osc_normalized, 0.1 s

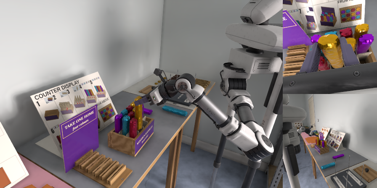R 729 113 244, 71 -46 -54, -54 -84 1, 39. Base. Camera 819 915 633, -11 -91 -40, -99 10 3

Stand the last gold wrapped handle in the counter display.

[0.009, -0.007, -0.018, 0.000, 0.000, 0.000, 0.36, 0.000, 0.000, 0.000]
